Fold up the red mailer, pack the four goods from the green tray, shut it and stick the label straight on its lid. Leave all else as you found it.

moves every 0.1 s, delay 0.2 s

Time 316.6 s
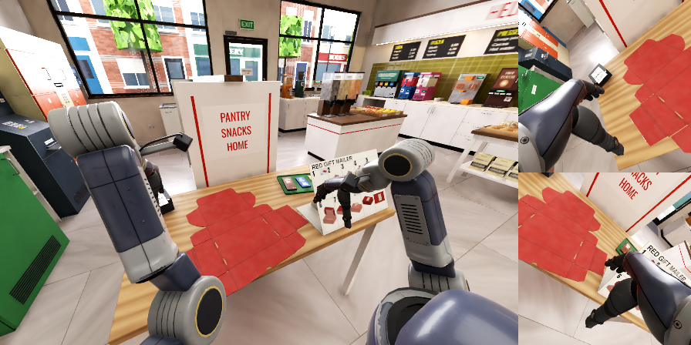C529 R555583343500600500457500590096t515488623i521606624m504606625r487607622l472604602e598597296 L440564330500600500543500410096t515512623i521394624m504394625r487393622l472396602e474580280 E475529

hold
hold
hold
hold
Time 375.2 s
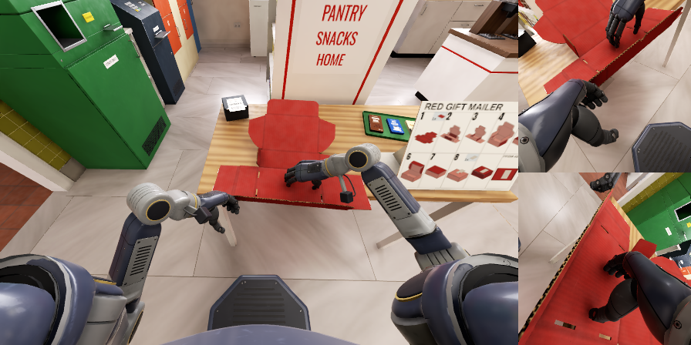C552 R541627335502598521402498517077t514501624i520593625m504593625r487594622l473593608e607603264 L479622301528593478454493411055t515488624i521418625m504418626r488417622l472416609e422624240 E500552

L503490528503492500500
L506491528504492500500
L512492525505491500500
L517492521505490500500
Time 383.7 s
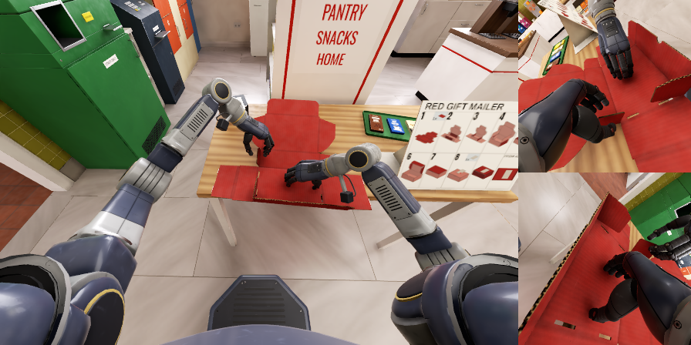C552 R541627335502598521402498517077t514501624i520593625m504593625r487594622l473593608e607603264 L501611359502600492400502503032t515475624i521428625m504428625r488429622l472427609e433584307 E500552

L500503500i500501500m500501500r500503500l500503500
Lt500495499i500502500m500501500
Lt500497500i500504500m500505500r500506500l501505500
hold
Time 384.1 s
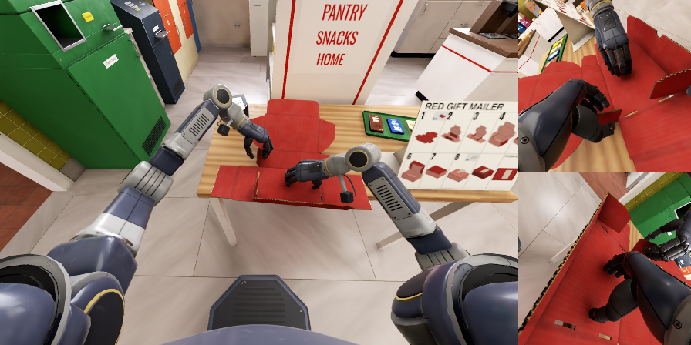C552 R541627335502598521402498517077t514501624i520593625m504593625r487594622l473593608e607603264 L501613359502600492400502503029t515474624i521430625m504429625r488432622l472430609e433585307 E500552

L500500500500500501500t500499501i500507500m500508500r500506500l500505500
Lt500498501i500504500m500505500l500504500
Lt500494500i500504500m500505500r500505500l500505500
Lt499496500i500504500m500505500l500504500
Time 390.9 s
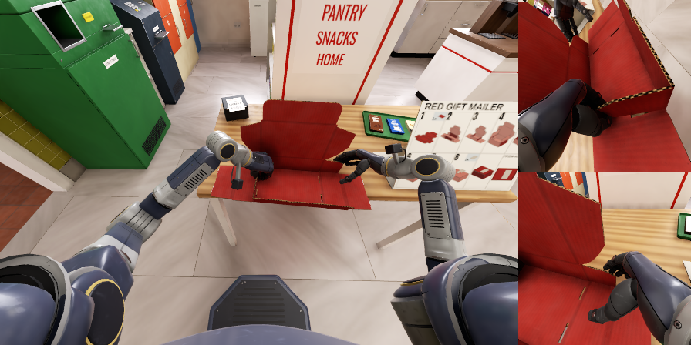C552 R574616344436577504509502600083t515497624i521595625m504596625r487597622l472596607e604611246 L505627344497598521401501484000t514463624i520449623m504449625r488447621l472448610e422605289 E500552

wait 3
R499500500
R499500501
hold
hold
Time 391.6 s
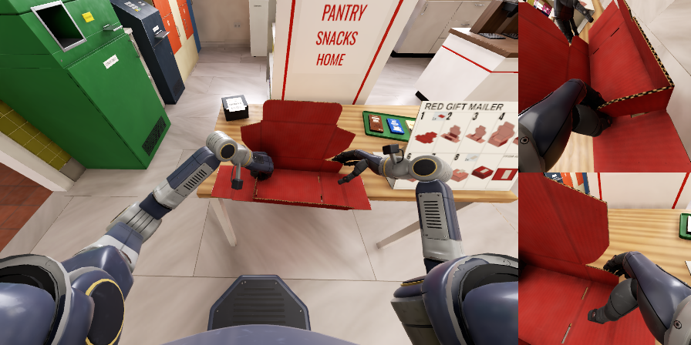C552 R573616344436577504509502600083t515497624i521595625m504596625r487597622l472596607e603611246 L504627344497598521401501484000t514463624i520449623m504449625r488447621l472448610e422605289 E500552

hold
R500505487502500500500t500505501i500499500m500499500r500498500l500499500
R500510475504500500500t501511501i500496500m500498500r500495500l500497501
R496510473504500499500t500503500i500499500m500499500r500494500l500497501
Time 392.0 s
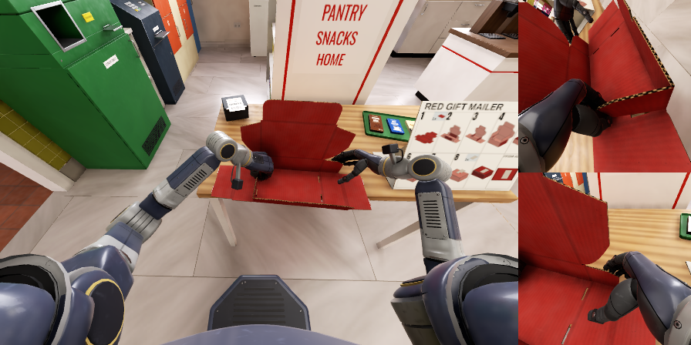C552 R573617342436577505509501600082t515498624i521595625m504596625r487596622l472595607e602613244 L505627344497598521401501484000t514463624i520449623m504449625r488447621l472448609e422605289 E500552

R490509477504500499500t500511500i500494501m500497500
R483508482505499500500t501519499i500488501m500495500
R478506486505499500500t501523499i500485501m500494500e455520493
R475504490505499499500t501513500i500491501e448520501
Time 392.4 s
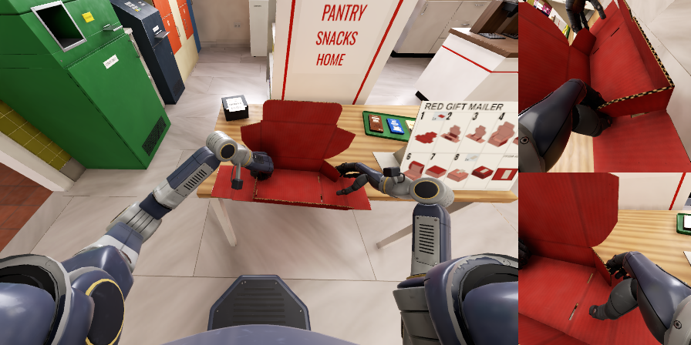C552 R570621333436576511509494599065t515512625i521592626m504592625r487591622l473589609e587622234 L504627344497598521401501484000t514463624i520449623m504449625r488447621l472448610e422605289 E500552

R472502494505500499500t500511497i500488499m500490499r500496500l499502499e446516505
R468501500504499499500t500502499i501491499m500493499e449511508
R465501505504498500500t499490500i502497499m500497500l499500500e457505508
R469501508503499500500t499478502i501509500m500505501r501500500l499502499e472502503
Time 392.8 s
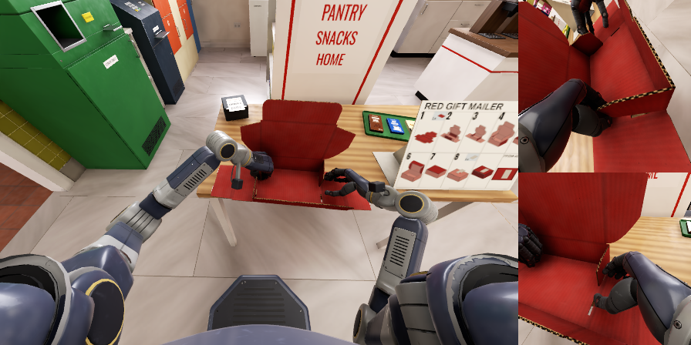C552 R558622331437576517510486598036t516529623i520578625m504582625r487587622l473588610e563629236 L504627344497598521401501484000t514463624i520450623m504449625r488447621l472448609e422605290 E500552

R474499510503500499500t499487501i501503500m500499501r500495500l500493500e488501501
R479498513t500486500i500509500m500506500r500503500l499505498e505500501
R483498514t500495500i500505500m500502500r500501500l499504499e517499503
R489498511t500492500i500508500m500508500r500506500l500507499e518499504
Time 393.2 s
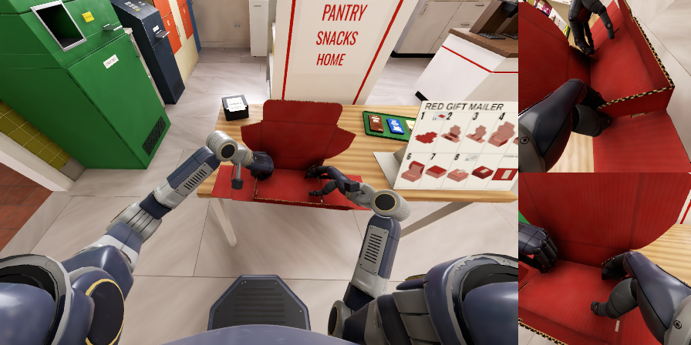C552 R547622335438576520509482598058t515511624i521584625m504584625r488585622l473584610e557629237 L505627344497598521401501484000t514463624i520450623m504449625r488447621l472448610e423605290 E500552

R494498507i500503500m500507500r500504500e513499503
R497499504l500502499e507499502
R500500501t500501500i500498500m500503499r500499500l499501500e501499500
R503501496t500501500r500499500
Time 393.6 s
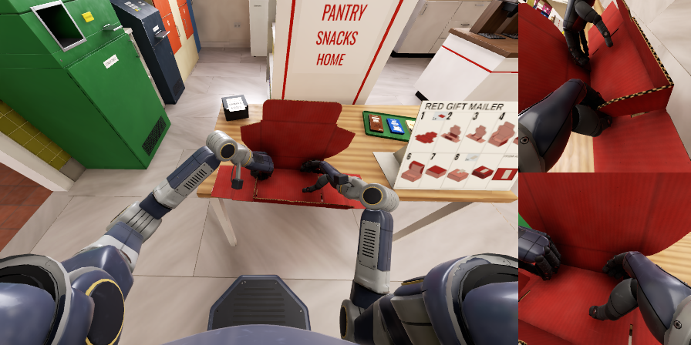C552 R543621339438576520509482598072t515503624i521591625m504590625r488591622l473590609e563629238 L505627344497598521401501484000t514462624i520449623m504449625r488447621l472448609e423605289 E500552

R506501491t500504500i500497500m500497500r500497500l500499500
R512502487t500505500m500498500r500497500
R519502485499500500500t501514500i500494500m500495500r500496500l500498500
R526502486497499500500t501524498i500488500m500493500r500498500
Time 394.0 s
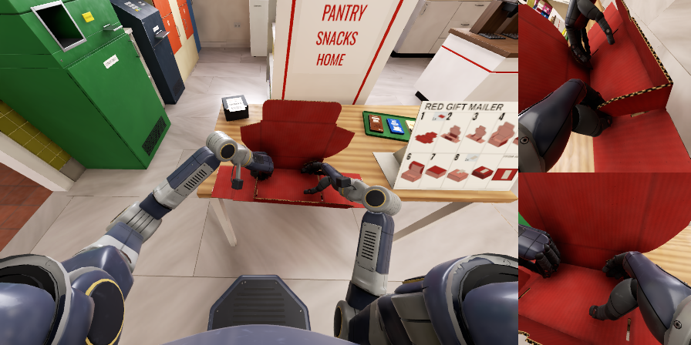C552 R546622336438575520509481598068t515506624i521588625m504590625r488589622l473589609e559629237 L505627344498598521401501484000t514462624i520449624m504449625r488447621l472448609e423605289 E500552

R531501488496499501500t501525496i500487499m500492499
R534499492495500501500t500511499i500494500m500496500
R533498495495500500500t499489501i500505500m500502500r500501500
R521499498496500500500t499476503i500512501m500506501l500502500
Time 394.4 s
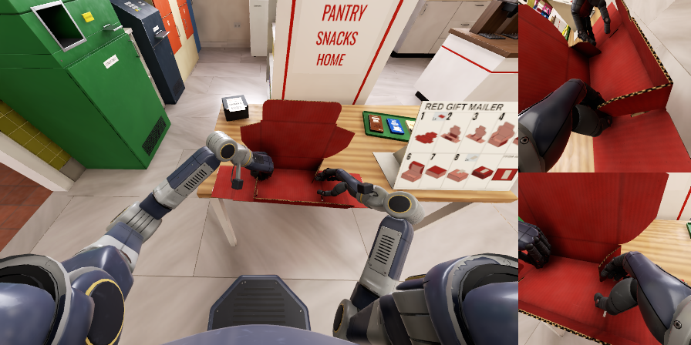C552 R560622330437576516509487599032t516531622i521575625m504581624r488586622l472588609e563629237 L505627344498598521401501484000t514462624i520449624m504449625r488447621l472448609e423605289 E500552

Rt499479501i500510500
Rr500501500
hold
R500496499500499499500t500499500i500499500m500499500r500499500l500498500
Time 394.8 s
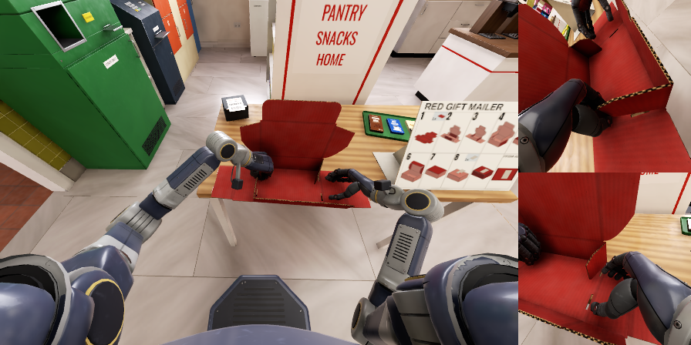C552 R565622330437576513509490599064t515508624i521587626m504587625r488587622l472590609e569628237 L505627344498598521401501484000t514462624i520449623m504449625r488447621l472448609e422605289 E500552

R505480497499496496500i500499500r500499500 L498503499
R510465493497492492500t500502500i500499500m501500500r500498500l500498500e559482509 L498498499
R511465485496490490500t501507500i500498500m500499500e557478508
R509473475497490491500t500502500m500497500r500498500l500499500e537482503 L500500499
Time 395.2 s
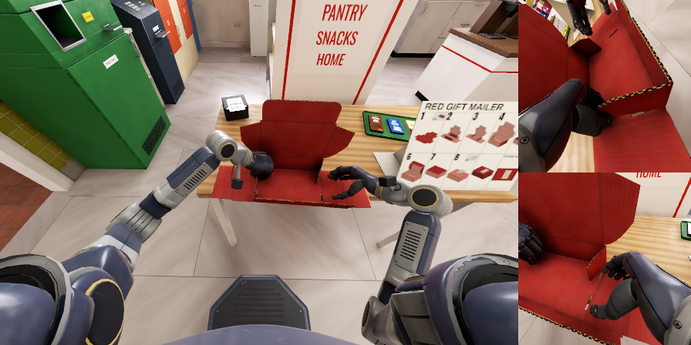C552 R567614328441580508502492600064t515507624i521586625m504586625r488587622l473588609e583624239 L504627344497598520401500484000t514462624i520449624m504449625r488447621l472448609e422604289 E500552

R505484464497490491500t500506500i500496500l500499500 L499505499
R503495458497490491500t500499500i500498500m500497500r500498500l500498500 L499509499
R502499464497490493500 L499509499
R501500473497491494500t500498500
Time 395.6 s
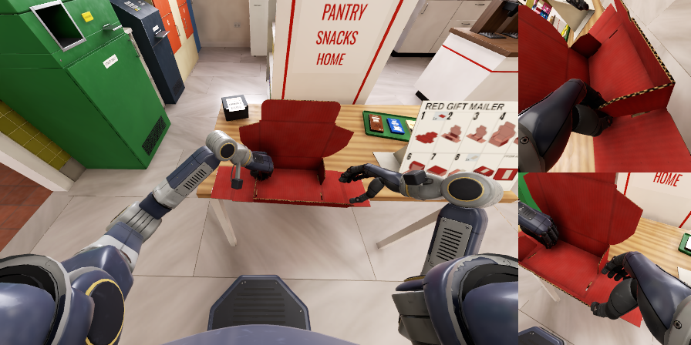C552 R571607313453588496487497599056t515512624i521583625m504584625r488585622l473586609e592619238 L504627344498598520401501484000t514462624i520449624m504449625r488448621l472449609e422605289 E500552

R501501477498491495500
R501501476498490495500t500501500i500499500r500499500l500499500
R501503472498488494500m500499500e502498490
R502507469498487493500r500499500e498500487
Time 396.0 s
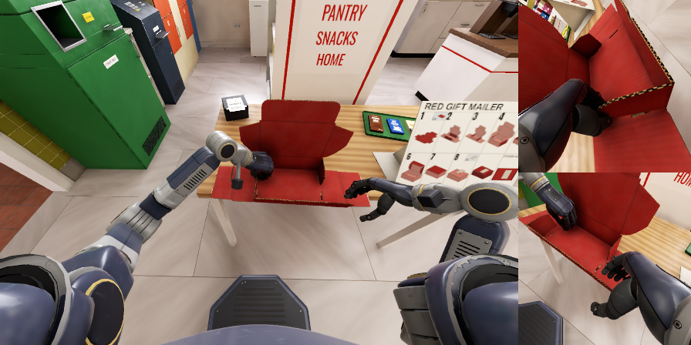C552 R572607302462592487473502596057t515511624i521583625m504583625r488584622l473585609e593619235 L505627344498598520401501484000t514462624i520449624m504449625r488448621l472449609e423605289 E500552

R501516477498488495500e489505489
R500524488499490498500e482508491
R499529496499494499500e474511492
R500529501e472512497
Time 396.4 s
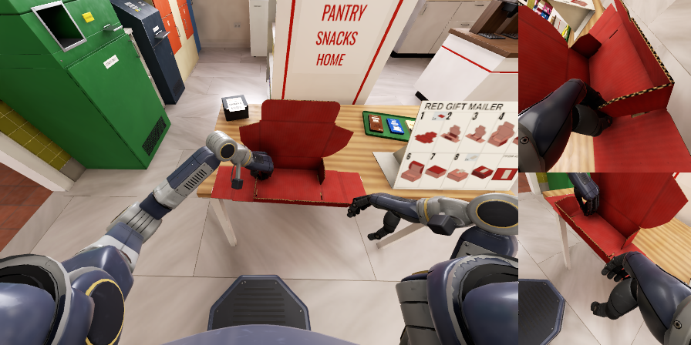C552 R573614292472594480457506590055t515511624i521582625m504582625r488583622l473584609e588621230 L505627345498598521401501484000t514462624i520449624m504449625r488448621l472449609e423605290 E500552

R500518502e482507500
hold
hold
hold
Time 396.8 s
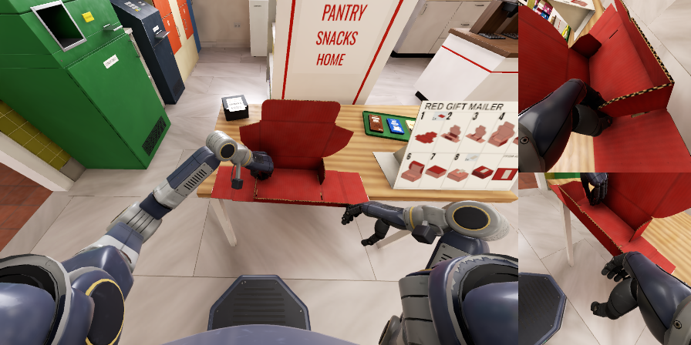C552 R573622292472594478455507589055t515511624i521582625m504582625r488583622l473584609e580624229 L505627344498598520401501484000t514462624i520449624m504449625r488448621l472449609e423605289 E500552

hold
R501496510502508500500
R503492521503516500500
R503490526504518500500
R501490526504517499500
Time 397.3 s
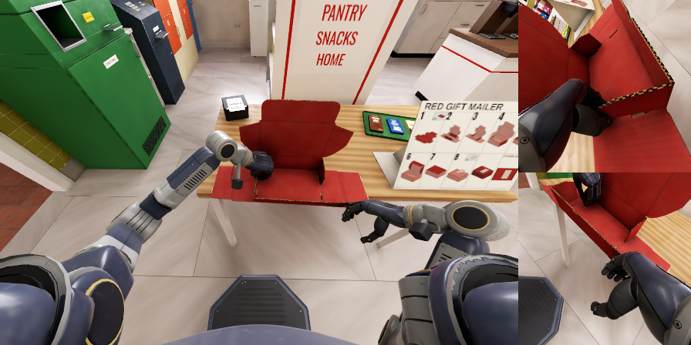C552 R574621297470594484466505594055t515511624i521582625m504582626r488583622l473584609e580624230 L505627345498598521401501484000t514462624i520449624m504449625r488448621l472449609e423605289 E500552

R494491525504515499500
R487492523505513499500
R480494520505511499500
R475495516505510498500t500501500r500499500l500499500e474509510
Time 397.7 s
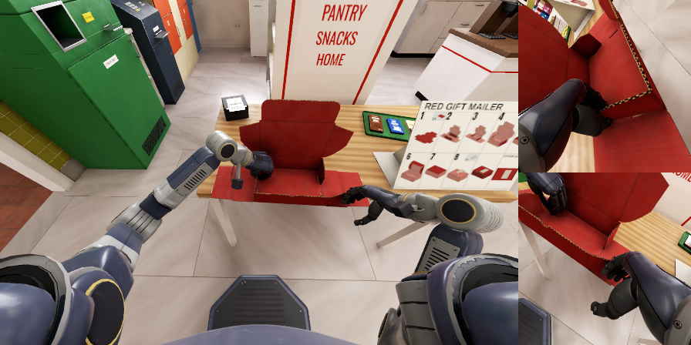C552 R572617308469595497488499599055t515512624i521581625m504581625r488583622l473584609e580625233 L504627345498598521401501484000t514462624i520449624m504449625r488448621l472449609e422605289 E500552

R471497512505510498500i501500500
R470498508505510498500t500503500i501498500m500497500r500497500l500497500
R475499504504508498500t500507500i500496500m500498500r500497500
R480500501503505499500t501516498i500493499m500495499r500495500l499496500
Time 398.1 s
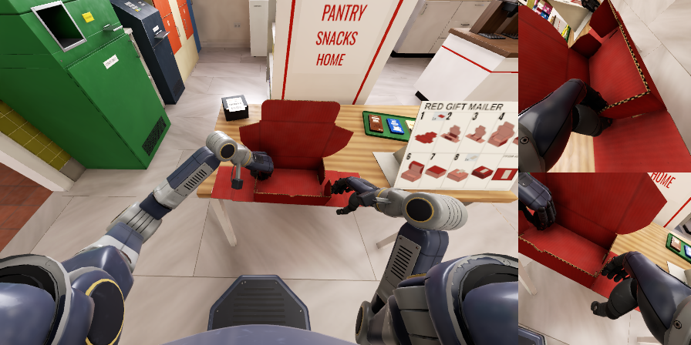C552 R560616314472596509504492600053t515513624i521579625m504581625r488582622l473583609e566629236 L504627344498598520401501484000t514462624i520449624m504449625r488448621l472449609e423605289 E500552

R485501500t502525495i500487498m500492498
R489501500t502525494i500486498m500491499r500494500l500494500
R491502500t501516495m500494499
R492502499t501506499i500492499m500494500r500490500l500490500
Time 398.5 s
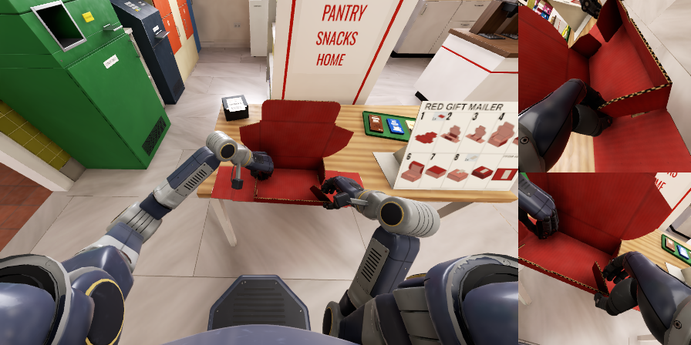C552 R554616315473596512509490599022t516534621i521569624m504573624r488576622l472578609e551629236 L505627344498598520401501484000t514462624i520449624m504449625r488448621l472449609e423605289 E500552

R492501499t500494503i500497500m500497501r500491500l500491500
R492501498t500492504m500498501
R493502498t500494502i500501500
R494502498t501500500
